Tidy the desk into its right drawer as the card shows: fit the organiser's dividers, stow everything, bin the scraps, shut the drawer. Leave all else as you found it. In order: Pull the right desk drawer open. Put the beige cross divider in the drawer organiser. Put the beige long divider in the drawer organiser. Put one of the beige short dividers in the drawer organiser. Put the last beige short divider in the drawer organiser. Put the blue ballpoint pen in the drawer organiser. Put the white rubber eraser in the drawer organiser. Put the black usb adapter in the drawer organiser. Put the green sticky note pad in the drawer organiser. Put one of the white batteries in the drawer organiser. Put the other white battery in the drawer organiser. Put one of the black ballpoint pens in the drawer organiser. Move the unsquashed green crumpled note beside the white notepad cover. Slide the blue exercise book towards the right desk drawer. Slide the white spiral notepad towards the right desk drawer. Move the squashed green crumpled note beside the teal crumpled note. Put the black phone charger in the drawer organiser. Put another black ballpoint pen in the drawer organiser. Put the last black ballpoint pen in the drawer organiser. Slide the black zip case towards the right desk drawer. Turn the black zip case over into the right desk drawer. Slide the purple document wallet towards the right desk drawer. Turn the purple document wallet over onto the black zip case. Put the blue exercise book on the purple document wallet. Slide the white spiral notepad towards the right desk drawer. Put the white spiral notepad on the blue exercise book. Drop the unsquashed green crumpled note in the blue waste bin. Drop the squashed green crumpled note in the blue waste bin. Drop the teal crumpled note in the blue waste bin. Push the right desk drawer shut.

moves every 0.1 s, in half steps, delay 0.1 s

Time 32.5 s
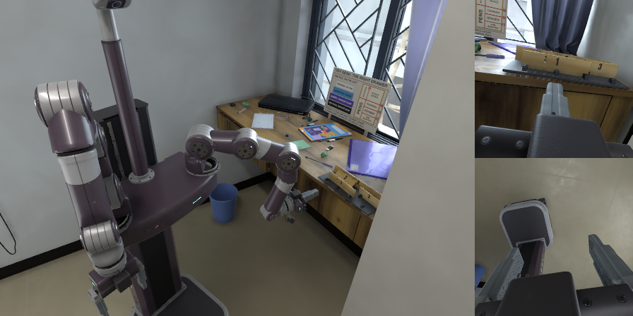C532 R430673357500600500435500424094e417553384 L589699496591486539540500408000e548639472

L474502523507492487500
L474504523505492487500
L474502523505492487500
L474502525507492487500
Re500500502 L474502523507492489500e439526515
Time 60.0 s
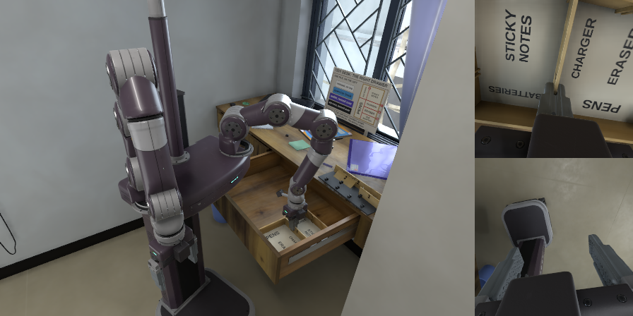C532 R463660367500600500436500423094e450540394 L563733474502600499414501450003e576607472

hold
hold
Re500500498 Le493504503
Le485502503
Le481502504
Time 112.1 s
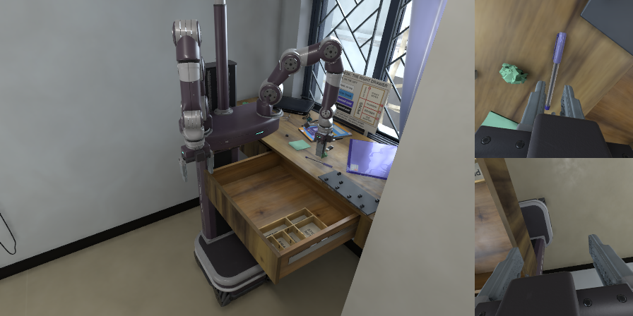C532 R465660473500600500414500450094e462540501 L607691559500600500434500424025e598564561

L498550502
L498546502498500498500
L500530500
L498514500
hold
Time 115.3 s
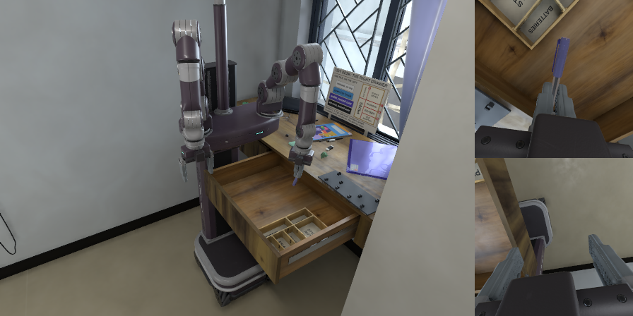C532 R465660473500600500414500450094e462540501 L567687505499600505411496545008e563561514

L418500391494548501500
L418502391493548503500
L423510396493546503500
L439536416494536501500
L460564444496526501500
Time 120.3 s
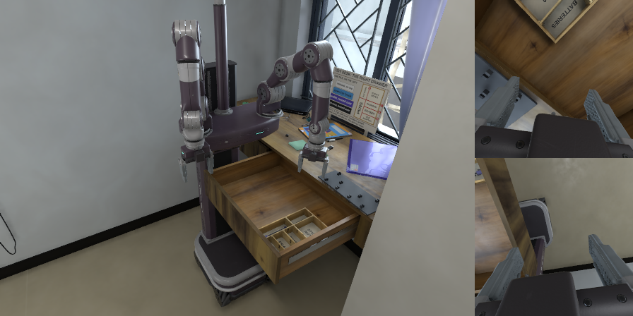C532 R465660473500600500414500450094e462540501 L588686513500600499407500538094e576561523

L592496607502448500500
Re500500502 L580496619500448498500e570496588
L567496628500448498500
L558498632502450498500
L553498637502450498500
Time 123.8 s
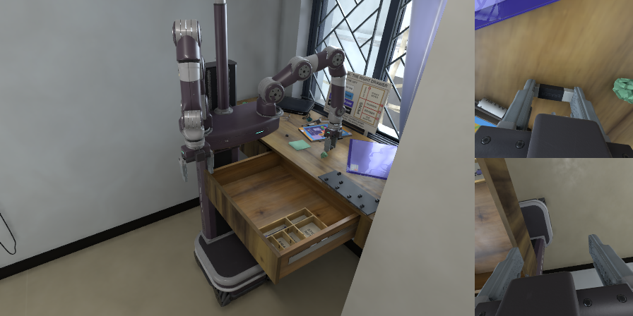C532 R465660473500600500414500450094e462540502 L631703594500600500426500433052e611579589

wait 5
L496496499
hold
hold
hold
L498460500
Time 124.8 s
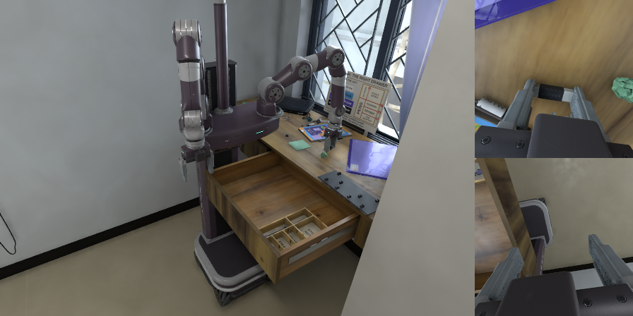C532 R465660473500600500414500450094e462540502 L630702593500600500426500433052e611578589

L497426495500502500500
L487420475500510500500
L478436446500518500500
L467462410500530502500
L459486384500540502500
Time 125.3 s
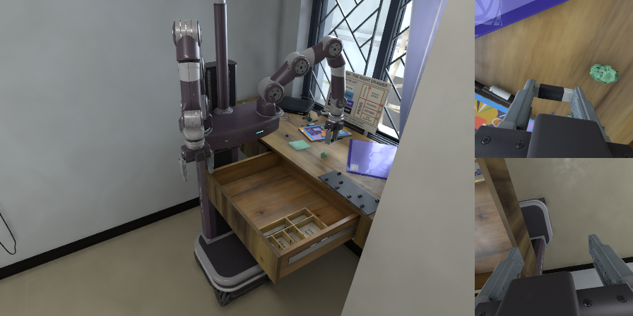C532 R465660473500600500414500450094e462540501 L628688588501600501421501438052e605565583

L452498370498546502500
L450498368498546502500
L447498371498548502500
L445498371498550500500
L443498374498550500500
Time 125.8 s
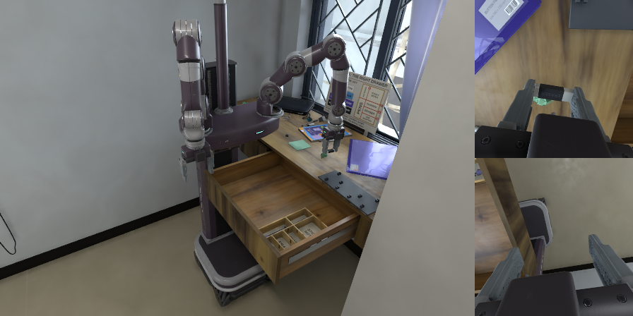C532 R465660473500600500414500450094e462540502 L617687556500600501404500473052e601562559

L442498376498552502500
L432498378498554502500
L424498384498552502500
L412498392498552502500
L404498400500552502500
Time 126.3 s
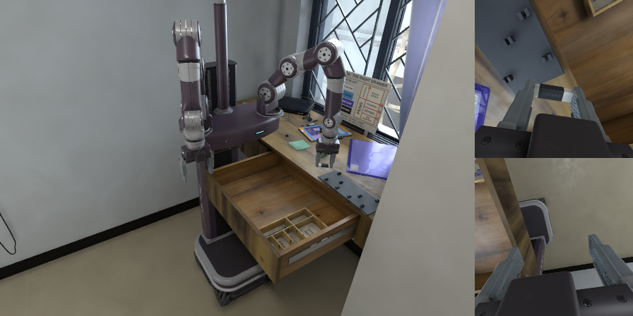C532 R465660473500600500414500450094e462540502 L601687524501600500402501519052e588561533

L403498402500550502500
L406498399498548502500
L414500392498542502500
L421500388498536502500
L428500385500532502500
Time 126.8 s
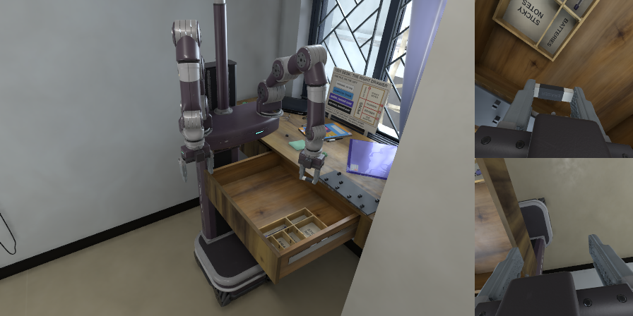C532 R465660472500600500414500450094e462540502 L577687496501600501419501559052e567563515

L431498382498530502500
L431498380498530502500
L433502382498530502500
L436516387498530502500
L445534401498526502500
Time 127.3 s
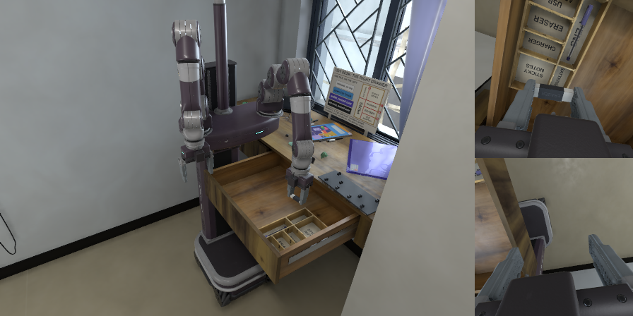C532 R465660472500600500414500450094e462540502 L559687465501600501439500579052e552572504

L463558436498516502500
L482578471498508502500
L495586493
L500590500
L500590502
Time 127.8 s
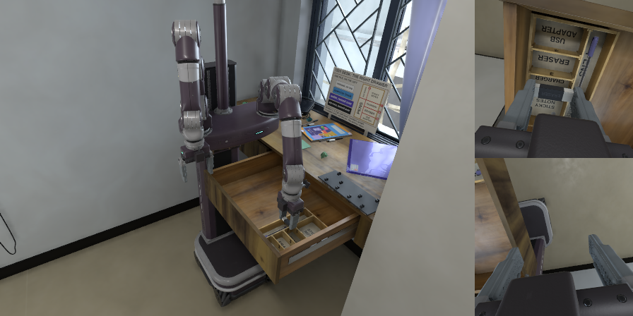C532 R465660472500600500414500450094e462540502 L551703450500600501449499586052e547593494

L500590502
L502584502
L501576504
L501564504
L501556504
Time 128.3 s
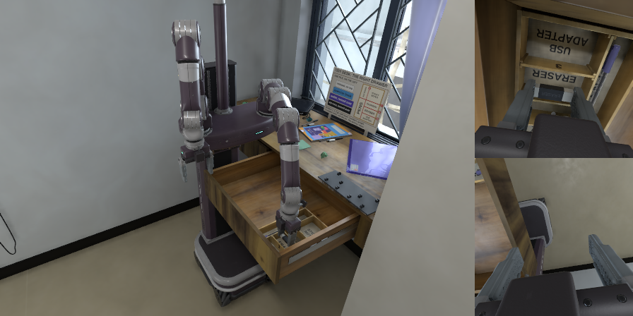C532 R465660472500600500414500450094e462540502 L551726450500600501449499586052e547614492

L502546502
L500536502
L500520502
hold
hold
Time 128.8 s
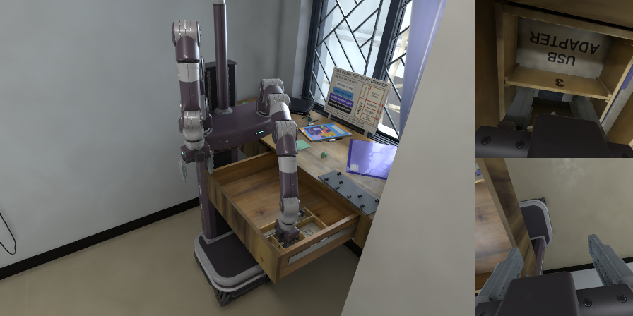C532 R465660472500600500414500450094e462540502 L551737450500600500449500586052e547625493

hold
hold
hold
L502500502
L503500505
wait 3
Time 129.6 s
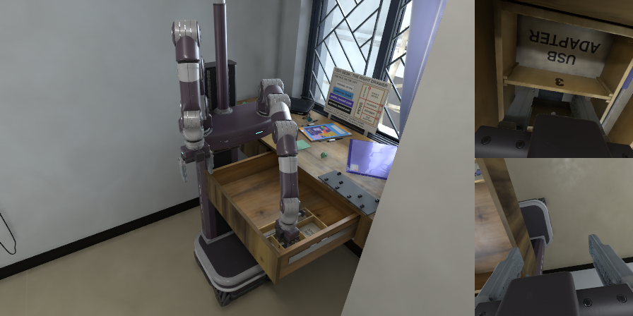C532 R465660472500600500414500450094e462540502 L551737450500600500449500586052e547625493

L502498502500500500512
hold
hold
L500498502
L500478502
L500442502
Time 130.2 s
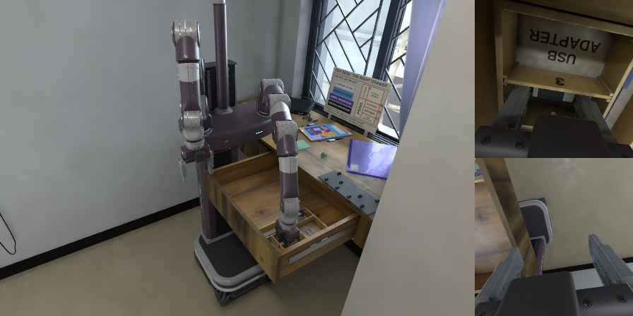C532 R465660472500600500414500450094e462540502 L551737450500600500449500586064e548625493

L500414500
L500406502
L502402502
L502398502
L501398504
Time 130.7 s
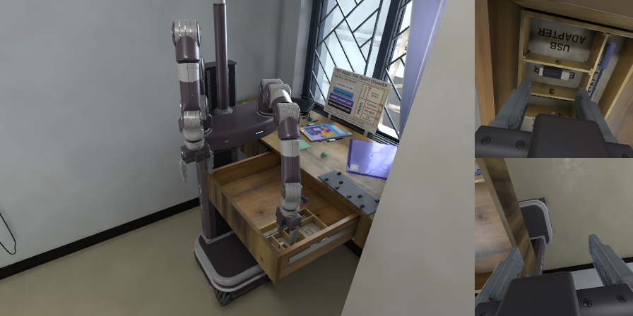C532 R465660472500600500414500450094e462540502 L551717450500600499449501586064e547605493

L499398504
L505398515502496500500
L514406538502488500500
L529428570500476500500
L540462603502466500500
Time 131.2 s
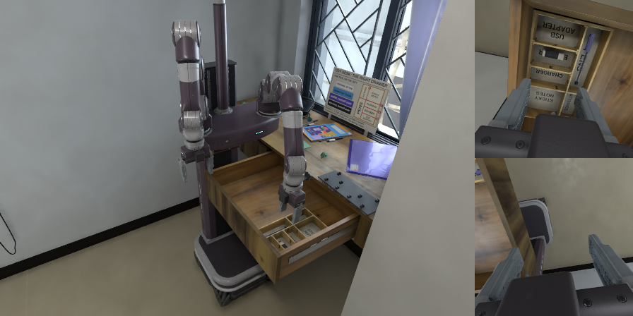C532 R465660472500600500414500450094e462540502 L552691453500600499446501584064e548581499

L550484624502458500531
L552494633502456500500
L550498632502456500500
L550498632502456500500
L550498632502454500500
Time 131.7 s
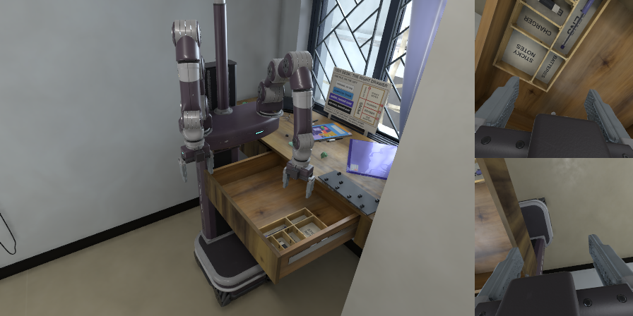C532 R465660472500600500414500450094e462540502 L565686483500600499420501560094e557565511

L554498633502452500500
L558498630502446498500
L566496624502436498500
L574496617502426500500
L580498607502418500500
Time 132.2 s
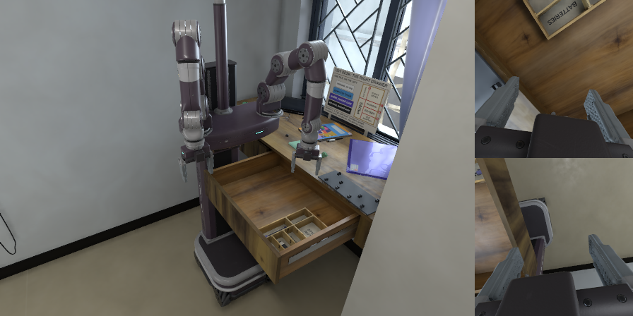C532 R465660472500600500414500450094e462540501 L580686517501600499401501516094e574560525

L579498604500414500500
L570498606500412500500
L555498611500412500500
L541500618500410500500
L529502626500410500500
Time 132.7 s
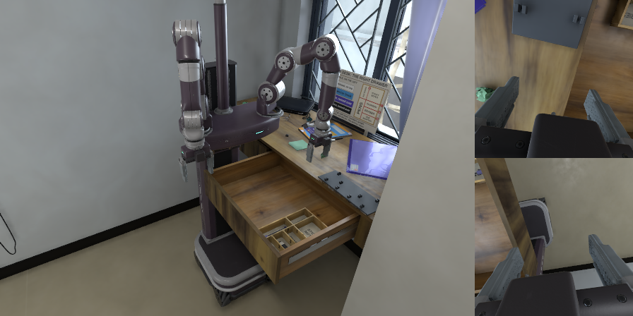C532 R465660473500600500414500450094e462540501 L600685544500600500418500443094e590559549

L518504627500412498500
L506504627502412498500
L491504629502410498500
L475504626502412500500
L465504625502412500500
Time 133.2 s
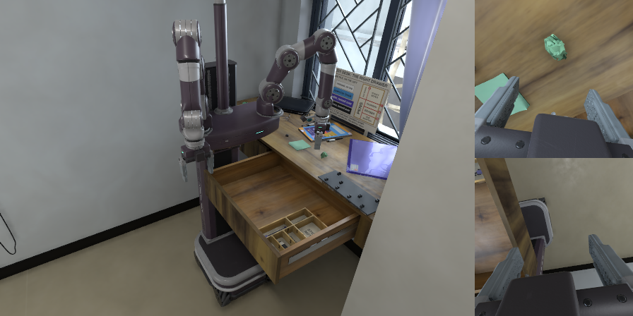C532 R465660473500600500414500450094e462540501 L606684577500600499484499401094e594558577

L454504621502412500500
L443504614504412501500
L430502607504412501500
L420502601504410501500
L413502593504410501500
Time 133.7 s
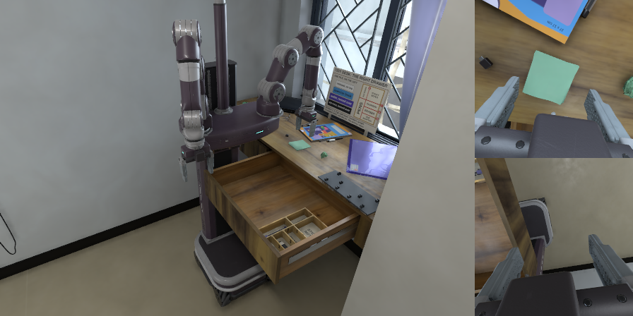C532 R465660473500600500414500450094e462540501 L594684609500600498560499420094e585558604

L407502592502412500500
L425504569502432502500
L458504533502464502500
hold
hold
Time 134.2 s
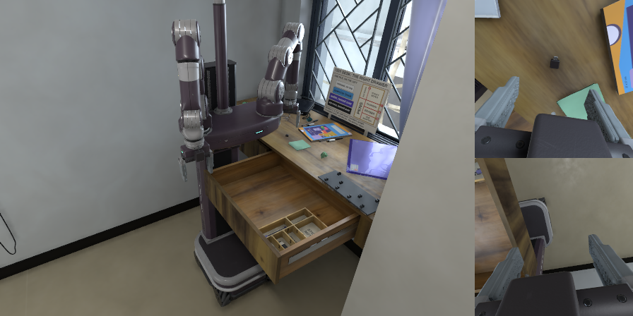C532 R465660473500600500414500450094e462540501 L576684629501600499596499471094e570558621

hold
hold
hold
L498498498
hold
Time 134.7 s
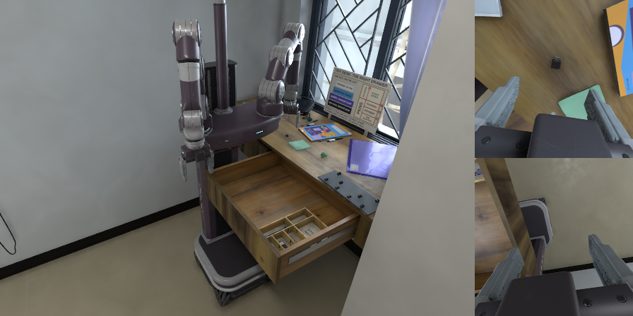C532 R465660473500600500414500450094e462540502 L576684629500600499596500471094e571558621

hold
L498500498
hold
L500506500500500500460
L504538509502500500460
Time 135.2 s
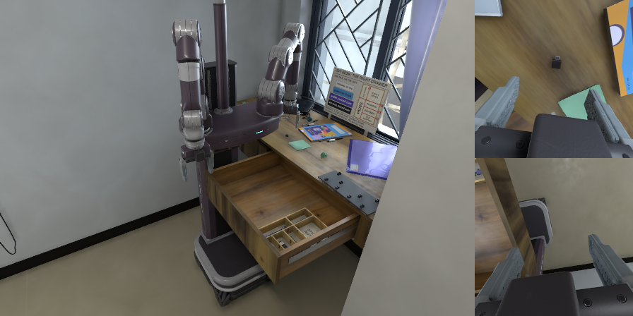C532 R465660473500600500414500450094e462540502 L575685629500600499596500471094e571558621

L507570516502500500460
L505578513500500500485
L503566507
L500542502
L500518500
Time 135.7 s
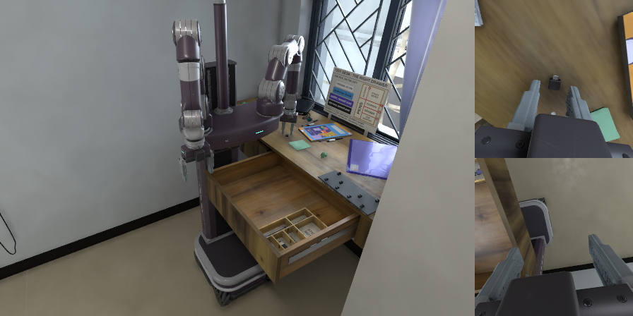C532 R465660473500600500414500450094e462540502 L577700632500600499596500471039e573574624

hold
hold
hold
hold
L498500498500500500461
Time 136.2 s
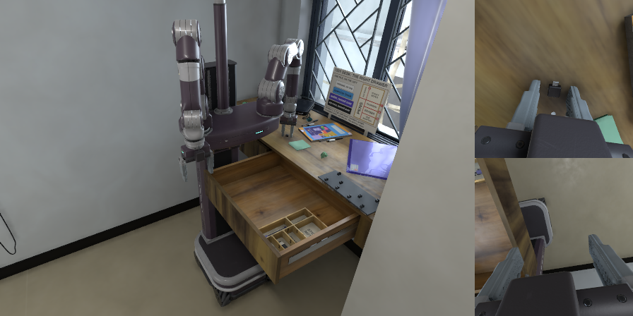C532 R465660473500600500414500450094e462540502 L577703632500600500596500471039e572576624

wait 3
L500498500
hold
hold
L500462498
L500428498500502500500
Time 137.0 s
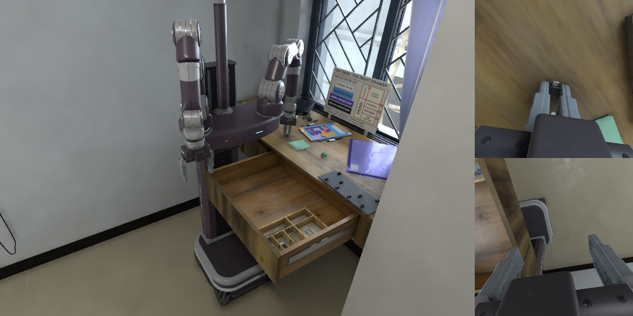C532 R465660473500600500414500450094e462540502 L577703632500600500596500471016e572576624

L504436491495506503500
L508466481493510505500
L511482478493514505500
L513484480493514505500
L511482480492514506500
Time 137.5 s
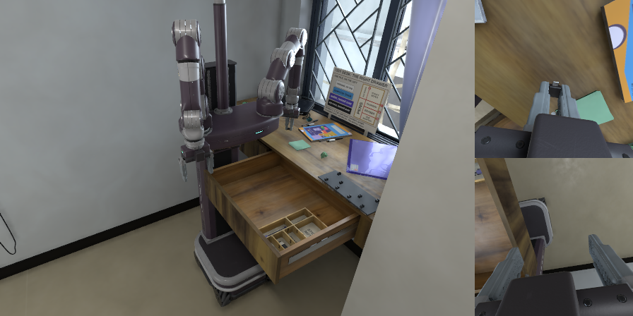C532 R465660473500600500414500450094e462540502 L578690629498600497594500465016e576564625

L511480478494516507500
L532484452498536502500
L562494418498564498500
L577498395499582496500
Re500500498 L575500386499586494500e567500396
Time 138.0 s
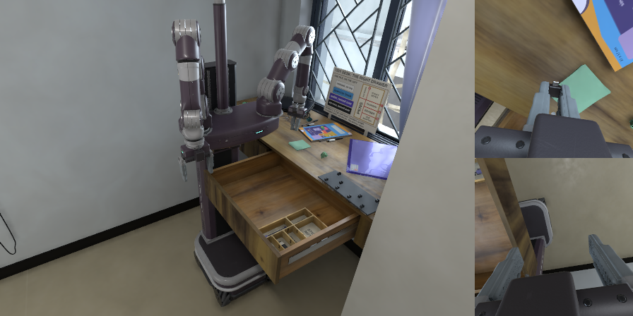C532 R465660473500600499414500450094e462540502 L587687618494600494579502439016e585561615

L560500380497588493500
L549498376497590493500
L537496375497590493500
L531496374495590493500
L519494373495588493500
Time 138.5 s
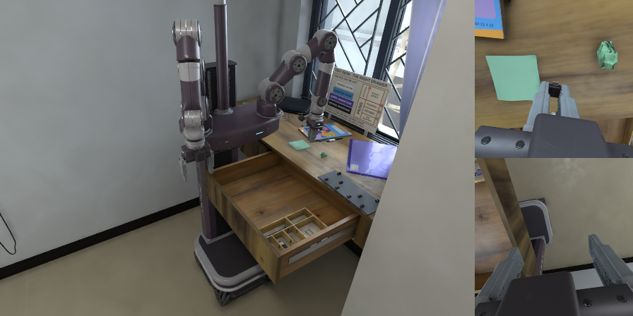C532 R465660473500600500414500450094e462540502 L602688585495600499511499401016e600561585

L502496373493588494500
L478502372491588494500e502502392
L462506370489588495500e487506388
L451504374491588496500
L439504379491590496500e454506395
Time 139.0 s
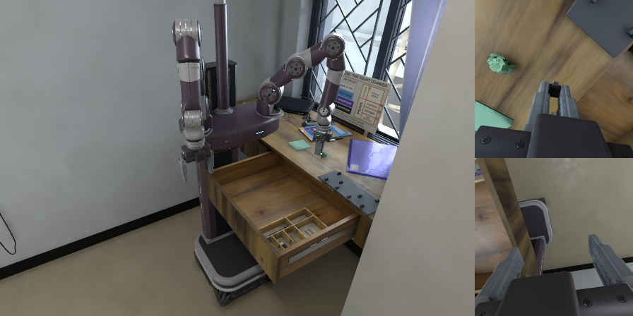C532 R465660473500600500414500450094e462539501 L602686550499600498435498424016e599560553

L425502388490590498500e446504404
Re500500498 L411502398490588500500e327530514
L403502402490586500500
L386508396492600498500e360524474
Re499502504 L372510370493612494500e369522429
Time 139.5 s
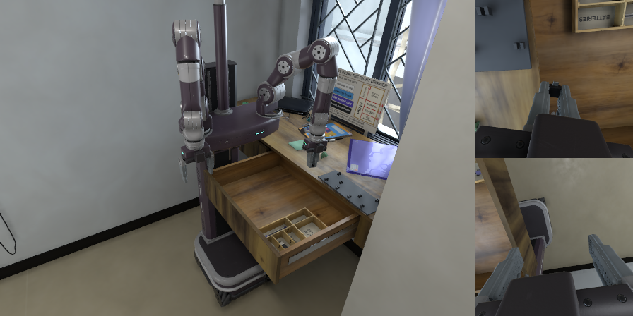C532 R465660472500600500414500450094e462539501 L587686524496599490403494478016e583559535

L372512352494606492500
L401504367494570499500
L430496375493548505500
L436498377493544505500
L438496377495542505500e451524452
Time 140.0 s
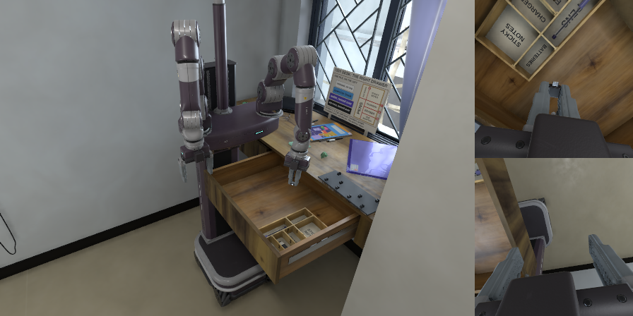C532 R465660472500600500414500450094e462540502 L560687491493599491413498549016e560563513

L434494376495542503500e451534464
L432496374493542503500
L435506379493540503500
L438518383495538503500
L454544416495530503500
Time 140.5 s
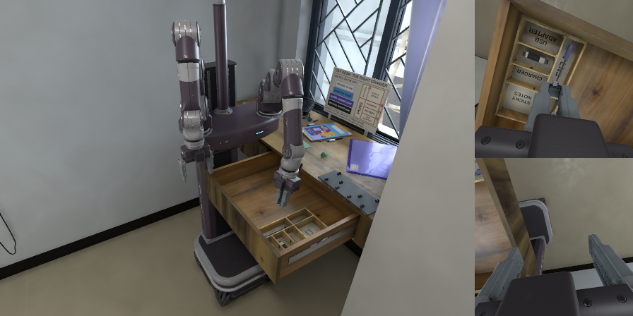C532 R465660473500600500414500450094e462540502 L543688458488599492437499578016e547573502

L474570453495516503500
L488586481495506503500
L497590497
L500590502
L502592502498500500500
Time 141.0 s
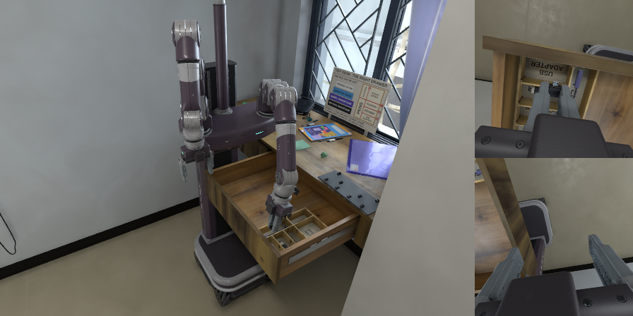C532 R465660472500600500414500450094e462540502 L536706446485599492449499586016e544595493

L502588502
L501578504
L501570504e501574506
L501560504
L501550504
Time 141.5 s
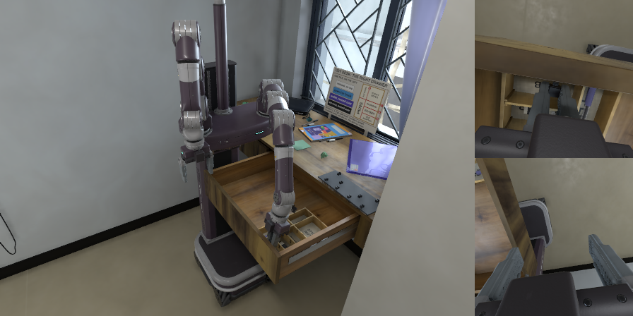C532 R465660472500600500414500450094e462540502 L536728446485599492450499586016e544615492

L502544502
L502526502
Le500522508
hold
hold
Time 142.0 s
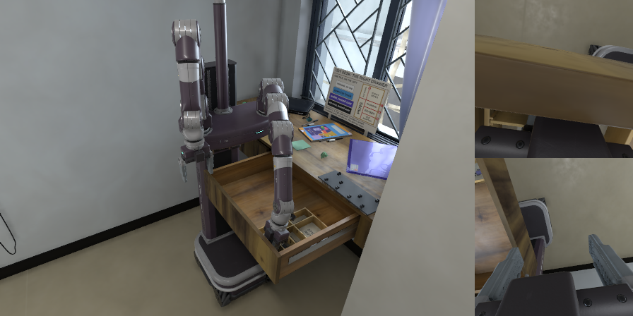C532 R465660472500600500414500450094e462539501 L536737446485599491449500586016e544625493

L500500502
hold
L500500502500500500512
hold
hold
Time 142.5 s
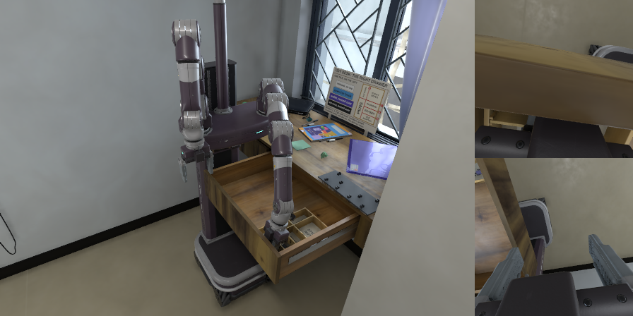C532 R465660472500600500414500450094e462539501 L536737446486599492449500586018e544625494

hold
L502490502
L507458506
L512424509500500502500
L518408512500498502500
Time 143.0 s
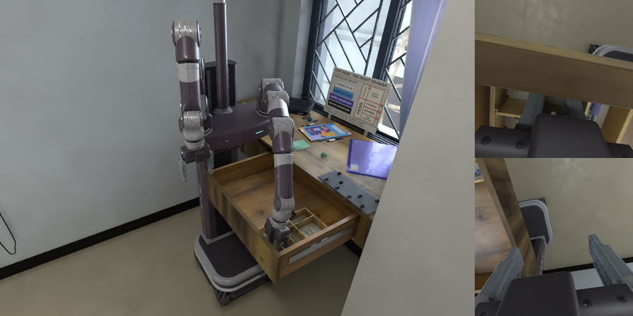C532 R465660472500600500414500450094e462539501 L537731446485599491449500586028e544621493

L530404521501488506500
L559390538502466517500
L586374556504444528540
L602370566499430533540
L607374572495426530540
